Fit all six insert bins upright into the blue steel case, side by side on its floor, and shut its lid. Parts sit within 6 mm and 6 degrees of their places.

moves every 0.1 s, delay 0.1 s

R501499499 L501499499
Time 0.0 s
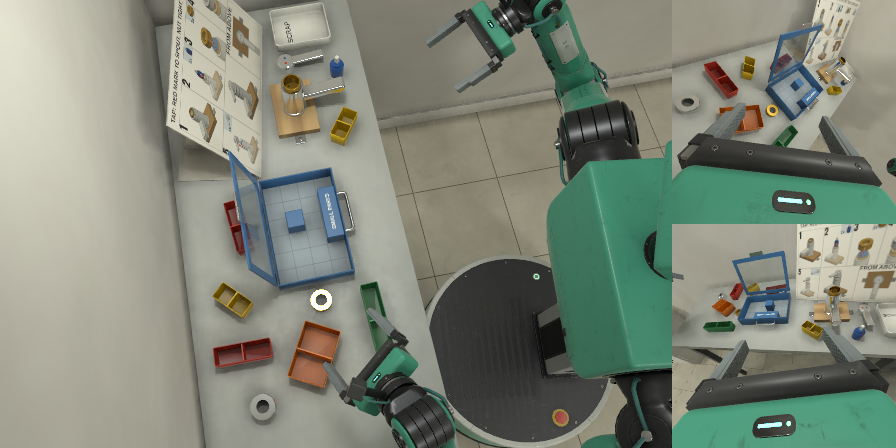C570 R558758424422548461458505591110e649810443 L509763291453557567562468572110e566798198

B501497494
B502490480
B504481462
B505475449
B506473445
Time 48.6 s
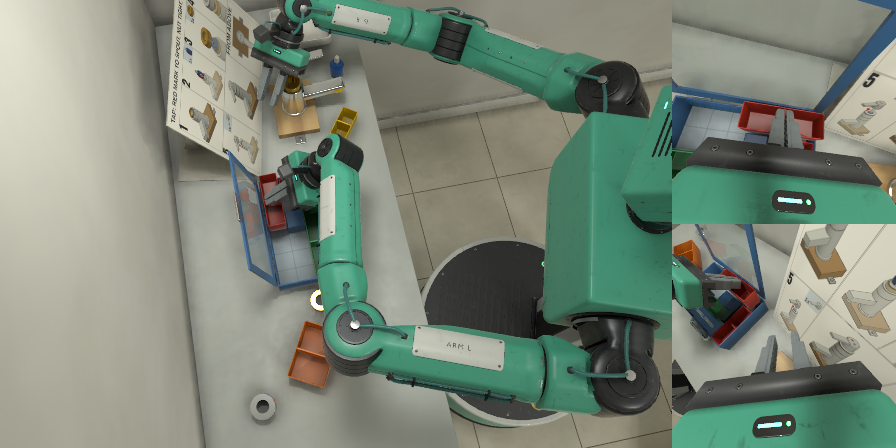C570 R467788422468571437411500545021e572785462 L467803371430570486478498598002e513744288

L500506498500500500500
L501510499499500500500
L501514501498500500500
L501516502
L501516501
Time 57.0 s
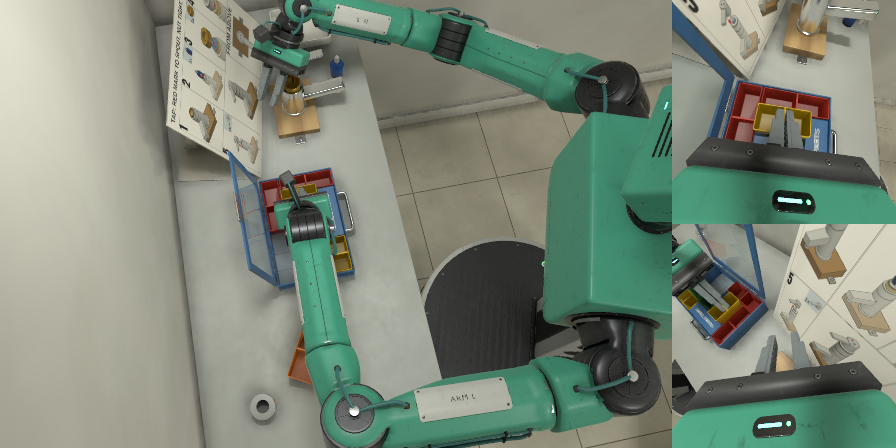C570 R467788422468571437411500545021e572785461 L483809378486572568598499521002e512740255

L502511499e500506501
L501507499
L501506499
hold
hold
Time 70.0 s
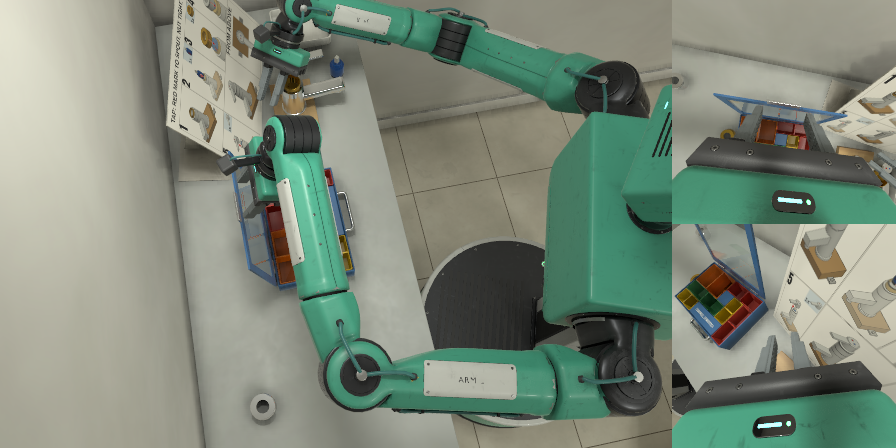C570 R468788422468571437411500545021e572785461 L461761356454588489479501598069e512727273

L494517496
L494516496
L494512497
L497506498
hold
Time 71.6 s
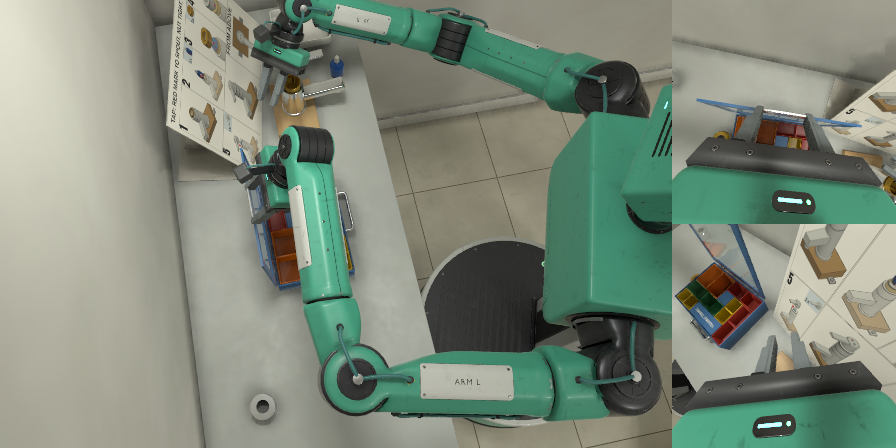C570 R468788422468571437411500545021e572785461 L466769356448585489478500598060e511731271

L546512510498500508500
L548519510497501509500e501492516
L546525510497501509500e503481522
L542531509497500509500e503485526
L538536508498500508500e504489531
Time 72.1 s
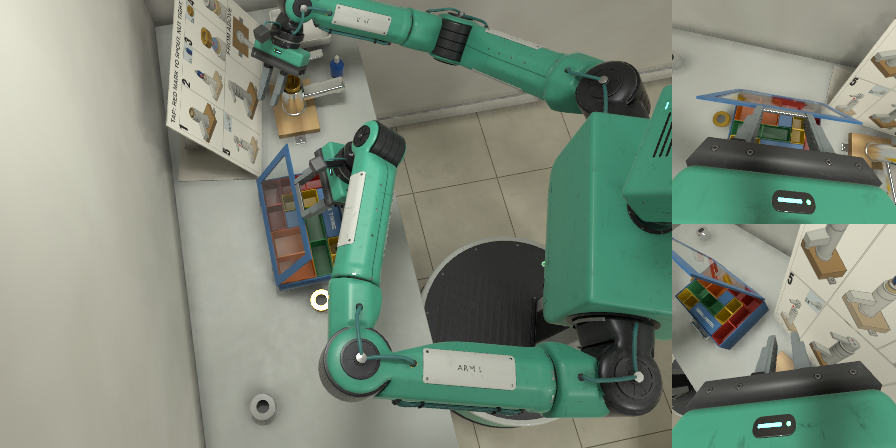C570 R468788422468571437411500545021e572785461 L489776362435574486479500598060e512726278

L533540507497500508500e504496534
L527541505497500508500e507498540
L521541503497500508500e506506536
L516539502497500507500e504517529
L511536501498500506500e503524524
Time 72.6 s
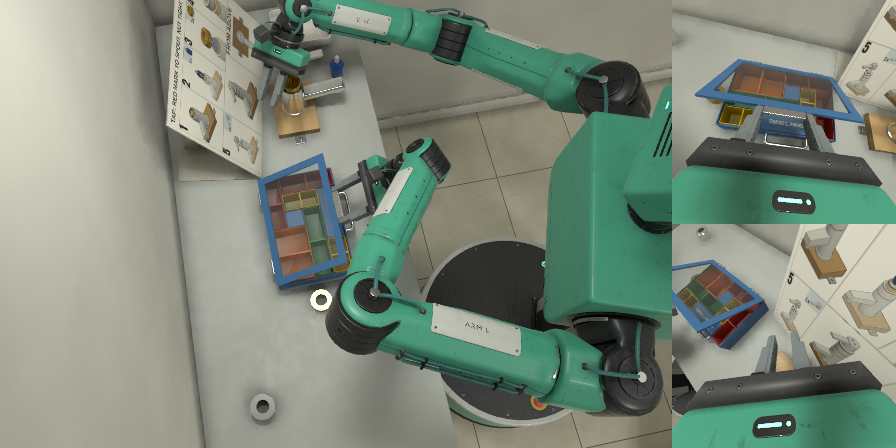C570 R468788422468571437411500545021e571785461 L505796365423561483479499598060e516724296

L507530500498500506500e503521519
L504523499498500505500
L503518499499500503500
L502513499
L501510499499500501500
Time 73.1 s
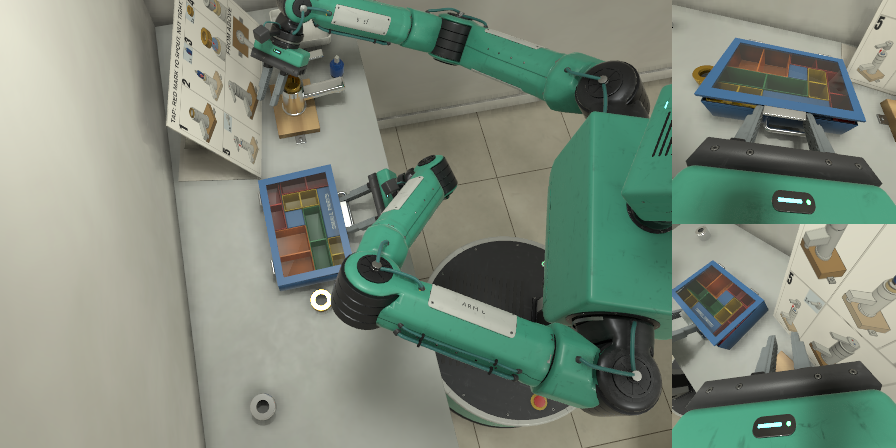C570 R467788422468571437411500545021e571785461 L509812366417553482479500598060e517734306

L501505499
L501502499500500500500
hold
hold
L501502499500500499530
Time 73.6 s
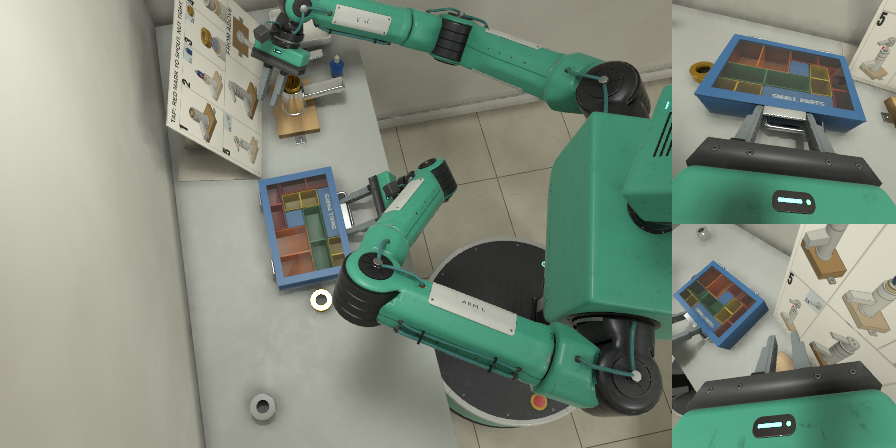C570 R468788422468571437411500545021e571785461 L509814366416551482479500598060e518736307

L502500499
L505493500
L510482501501500498500
L515472502502500494500
L516464503502500490500e498476488
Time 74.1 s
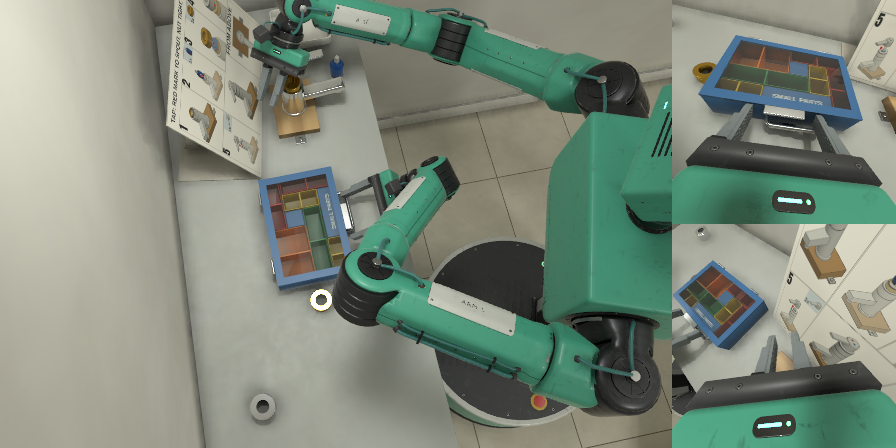C570 R467788422468571437411500545021e571785461 L511811366417552482479500598090e518735307

L516459503503500488500e501460488
L515460502503500487500e502462487
L513466502502500490500e504467491
L510475501502500493500e506471496
L505486500e505481499
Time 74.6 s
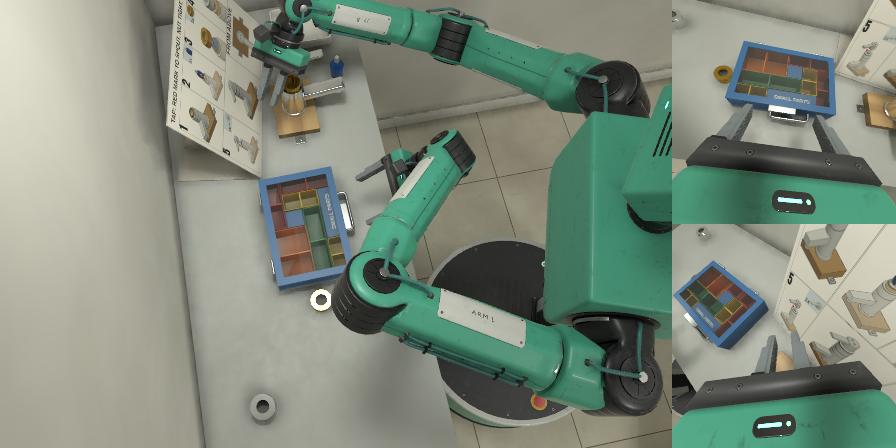C570 R468788422468571437411500545021e572785461 L519792368429568485479500598090e518718301

L502495499500499499500
hold
L500500499500500500500
hold
L501499499
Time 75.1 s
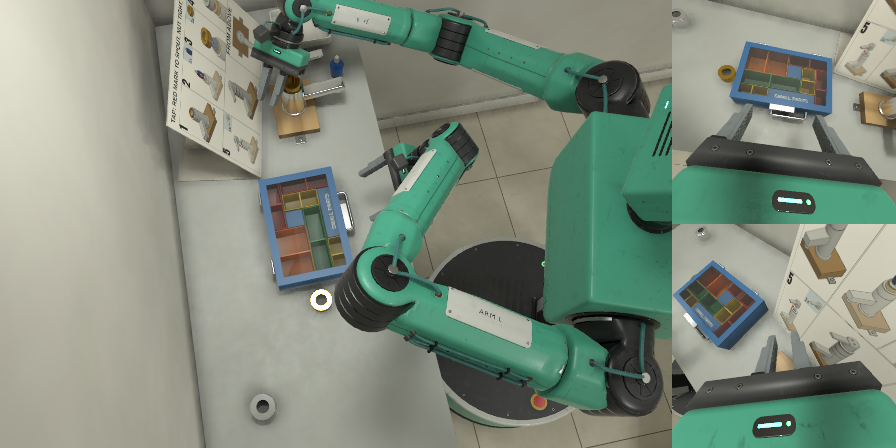C570 R467788422468571437411500545021e571785461 L520789368431571485479500598090e520713301

hold
hold
hold
hold
hold
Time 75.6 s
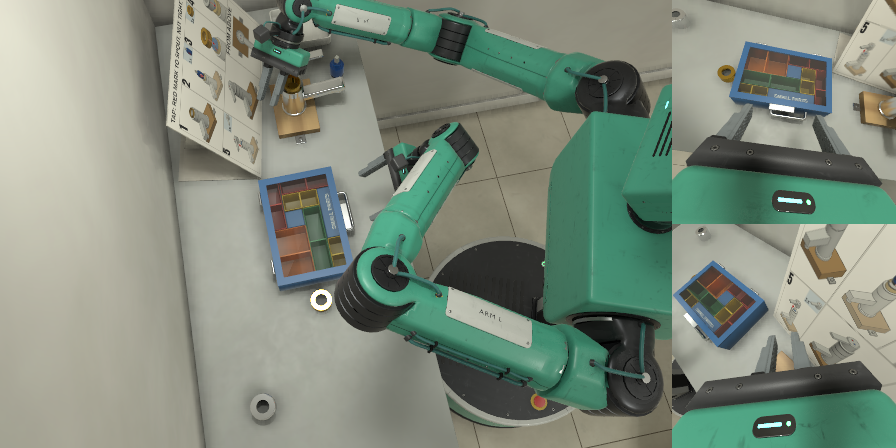C570 R467788422468571437411500545021e571785461 L520789368431571485479500598090e520713301

hold
hold
hold
hold
hold
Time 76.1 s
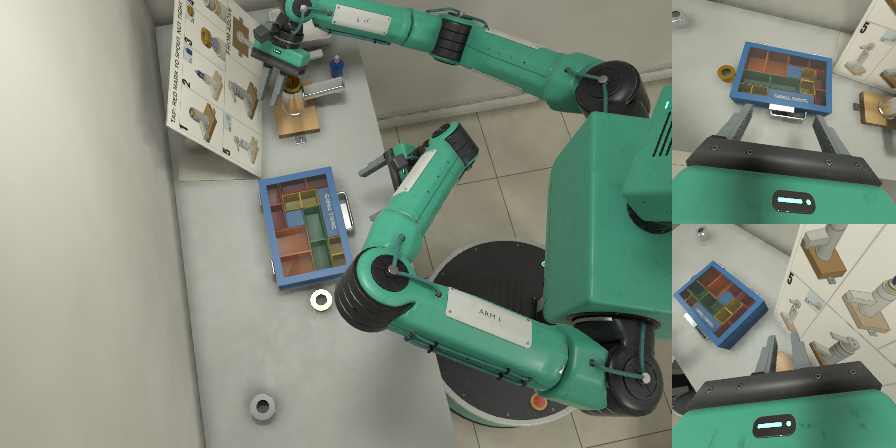C570 R467788422468571437411500545021e572785461 L520789368431571485479500598090e520713301

done
